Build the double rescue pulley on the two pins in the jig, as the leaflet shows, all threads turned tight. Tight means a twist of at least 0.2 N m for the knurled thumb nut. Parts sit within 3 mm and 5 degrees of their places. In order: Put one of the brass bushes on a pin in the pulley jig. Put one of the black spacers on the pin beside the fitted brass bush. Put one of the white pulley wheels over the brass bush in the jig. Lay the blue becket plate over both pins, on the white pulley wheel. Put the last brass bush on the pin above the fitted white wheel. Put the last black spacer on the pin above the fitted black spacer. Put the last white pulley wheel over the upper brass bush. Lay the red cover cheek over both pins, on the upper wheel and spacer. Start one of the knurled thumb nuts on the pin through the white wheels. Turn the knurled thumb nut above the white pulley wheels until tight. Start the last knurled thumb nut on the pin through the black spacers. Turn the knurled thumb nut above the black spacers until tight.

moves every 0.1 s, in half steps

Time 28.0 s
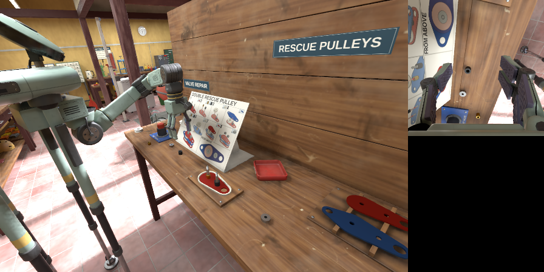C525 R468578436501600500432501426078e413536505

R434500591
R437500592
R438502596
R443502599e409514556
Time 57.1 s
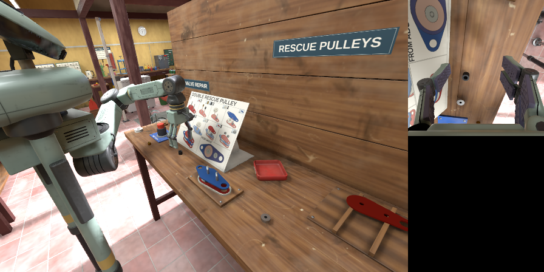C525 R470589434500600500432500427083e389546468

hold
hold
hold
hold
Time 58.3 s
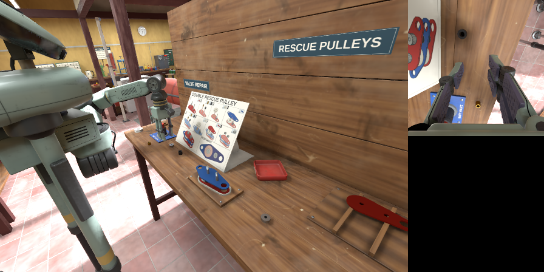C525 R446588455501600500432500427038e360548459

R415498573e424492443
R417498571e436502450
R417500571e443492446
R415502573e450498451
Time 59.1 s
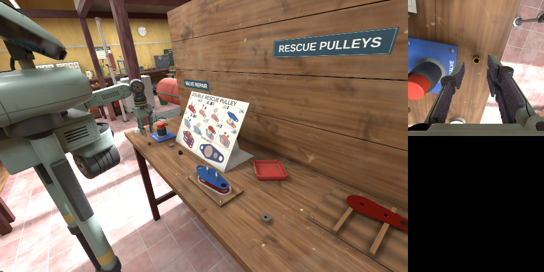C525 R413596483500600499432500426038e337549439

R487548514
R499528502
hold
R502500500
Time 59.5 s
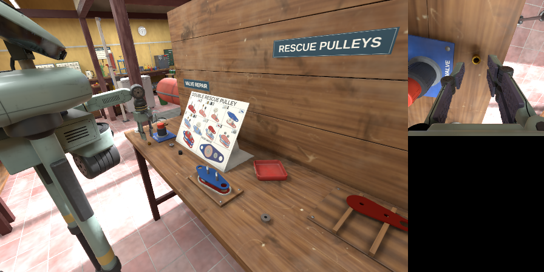C525 R412601484500600500432500426038e335552439

hold
hold
hold
R500516500
R498532499
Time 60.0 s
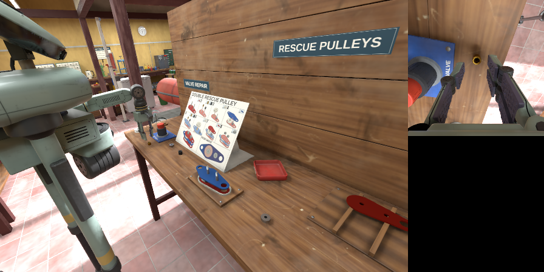C525 R413602484500600500432500426038e335552439

R498540499
R498538500500500500488
R500534500
R500524500
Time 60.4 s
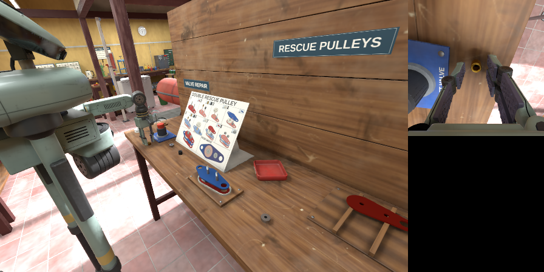C525 R412610484500600500432500427034e334556439

hold
R500502500
R500500500500500500486
hold
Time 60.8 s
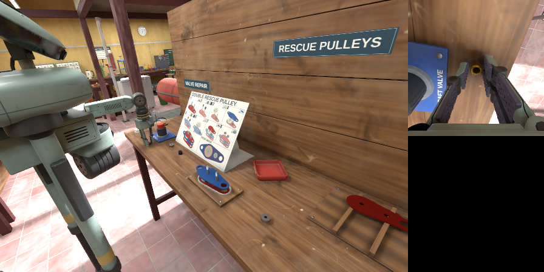C525 R412611484500600500432500427023e334557439

hold
hold
hold
hold
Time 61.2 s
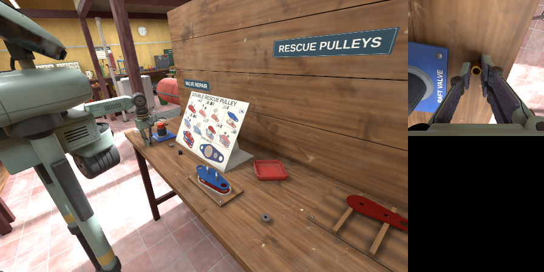C525 R412611484500600500432500427016e334557439

R500472500
R502442500
R506416492
R518408481
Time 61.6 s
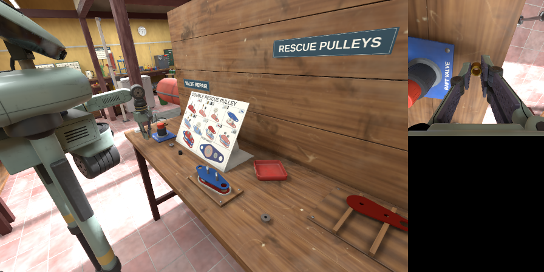C525 R413598483500600500432500427016e335552439

R538422462
R559446442
R571476428
R575492423e534466518
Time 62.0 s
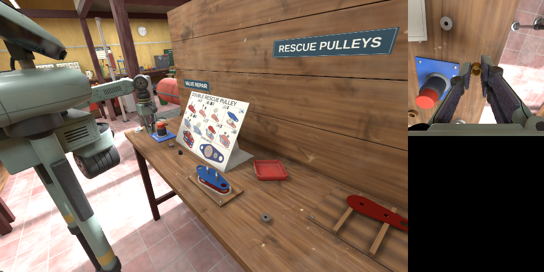C525 R426588470499600501432500427016e341543441

R577500421e538466521
R577502421e547486538
R577502421e554502550
R577502421e566508558
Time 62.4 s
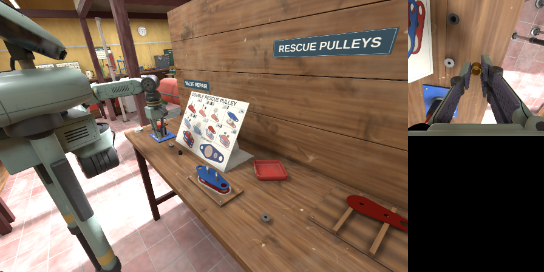C525 R442588453499600500432500427016e351538448

R579500420e576502557
R579502420e589504558
R577502421e596500552
R575500423e604502546
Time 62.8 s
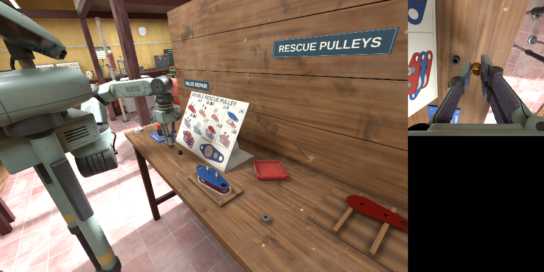C525 R459588436499600500432500427016e370538460

R577500421e614506541
R579500420500500498500e625512537
R579500420e628506523
R579500420e631508514
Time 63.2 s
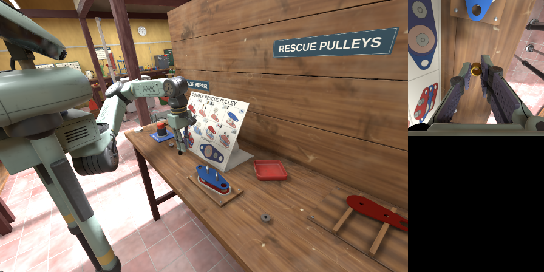C525 R475588418499600500432500427016e397539467

R575502423e624500500
R577502423e625502489
R575502423e620510484
R570506427e607504475
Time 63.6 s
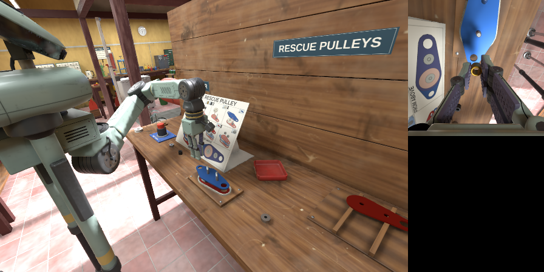C525 R491589402499600500432499427016e424539465

R554512445
R535516466
R517512485
hold
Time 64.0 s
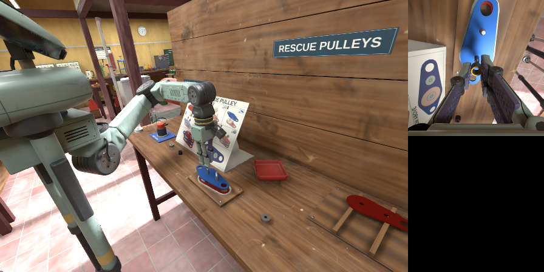C525 R498591395499600500432500427016e436539460

hold
hold
R498504499
R499508496
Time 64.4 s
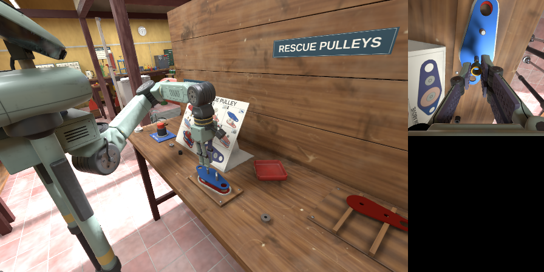C525 R497591395500600500432500427016e436539460

R500512498
R500516500
R500522500
R500526500
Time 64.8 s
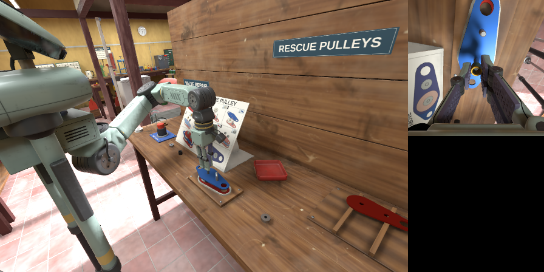C525 R497596395500600500432500427016e437540461

R500532500
R500532500
R500524500
R500514500
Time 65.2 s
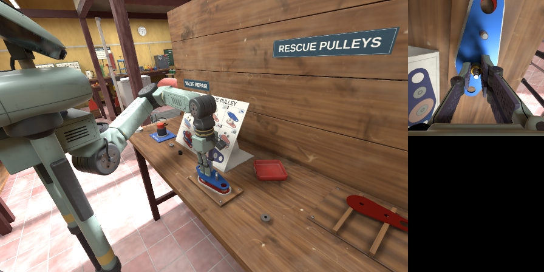C525 R497602394499600500432500427016e437543461

R500506500500500498500
hold
hold
R500500500500500500512
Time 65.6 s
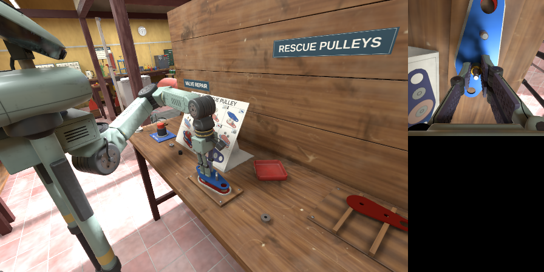C525 R497602395500600500432500427016e437543462

hold
hold
hold
hold
hold
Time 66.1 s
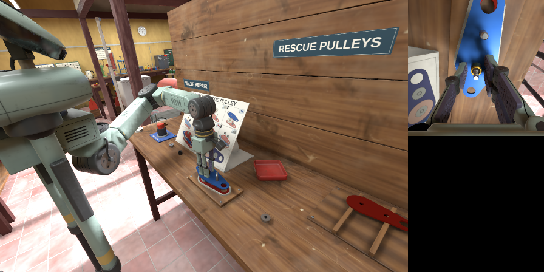C525 R497602395500600500432500427028e437543462

R500486500500500500513
R500462500
R494444510
R482436527
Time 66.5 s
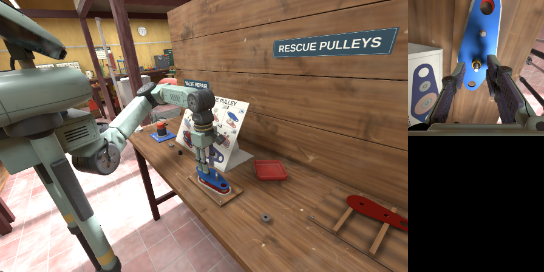C525 R497595395501600500432500427039e435540461

R467446550
R456470571
R448492581
R444500588500500502500
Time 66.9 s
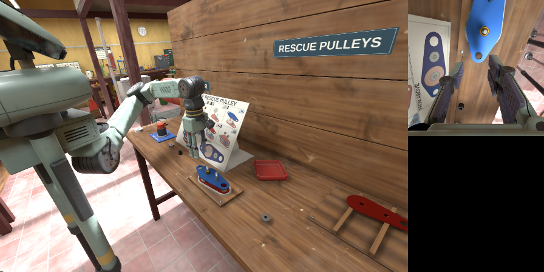C525 R488587409501600500432500427041e420541466

R445502586
R445502586
R444502588e404518506
R445500586e402502494
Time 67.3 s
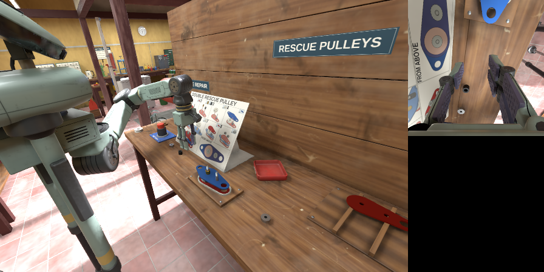C525 R477588427501600499432500427041e400547470

R445502586e404502489
R445510586e409498482
R450526579e419508483
R458544564e435524490
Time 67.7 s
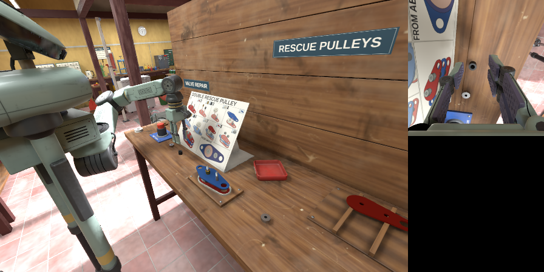C525 R467589444501600500432500427041e380548467

R473554542e462534497
R489550521
R498536507
hold
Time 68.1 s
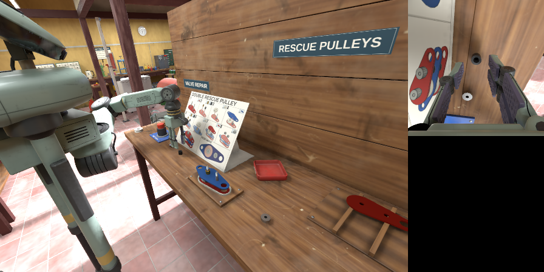C525 R462600451500600500432500427041e374555467

hold
hold
R500500498
R500502500
R500514500
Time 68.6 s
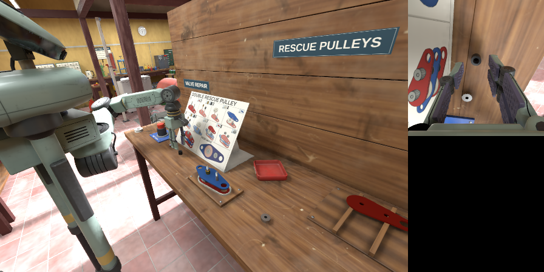C525 R462601451500600500432500427041e374555467

R500528500
R500538500
R500542500500500500488
R500534500
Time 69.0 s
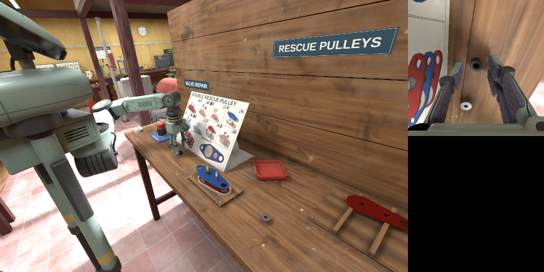C525 R462608451500600500432500427040e374558468

R500522500
R500510500
hold
hold
R498500500500500500484
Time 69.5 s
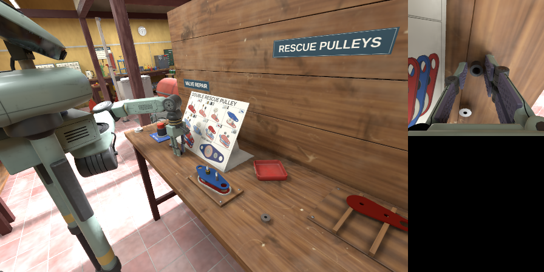C525 R462611451500600500432500427029e374560468

hold
R500500500
hold
hold
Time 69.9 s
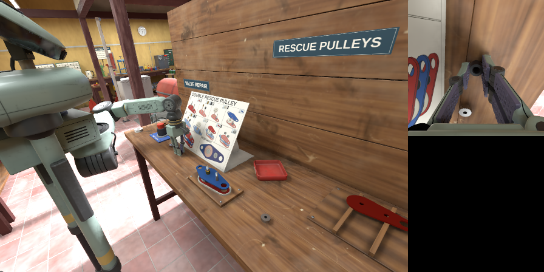C525 R462611451500600500432500427020e374560468

hold
hold
hold
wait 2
R500476500
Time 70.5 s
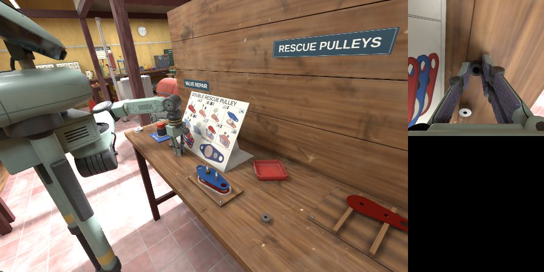C525 R462611451500600500432500427019e374560468

R500448498
R504422493
R511412485
R524422465
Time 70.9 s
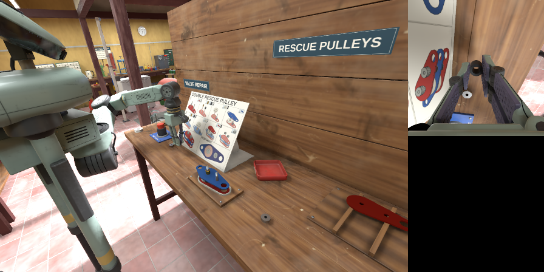C525 R463594449501600500432501427019e376552467

R539442441
R551468425
R557488415
R557500413
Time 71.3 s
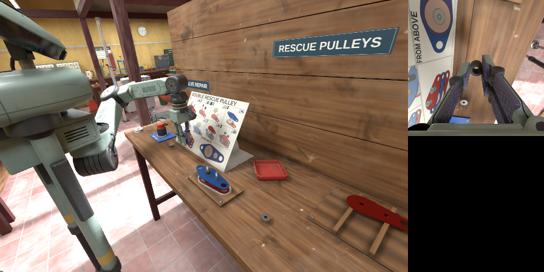C525 R474588432500600501432500427019e390542467

R557502413
R557500415e600500504
R558500413e607504500
R557502413e602494489
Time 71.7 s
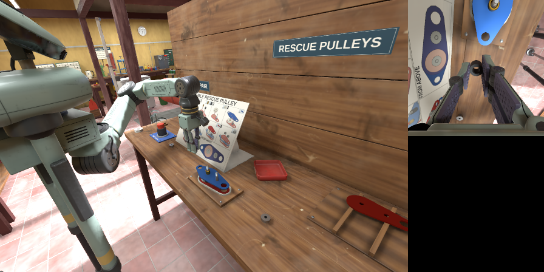C525 R486588414500600500432500427019e411539467

R557500413e608506485
R557500413e608508477
R555502416e596494465
R554502418e594502464
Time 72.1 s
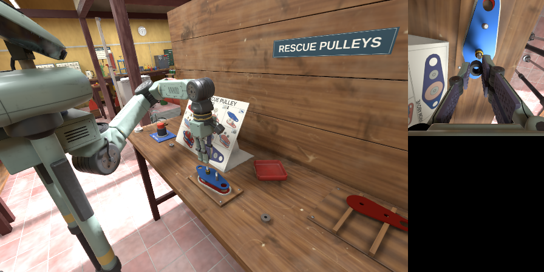C525 R498588395499600500432500427019e434538461

R549504426e591520467
R539514443e567518473
R526518463e540510480
R510510483
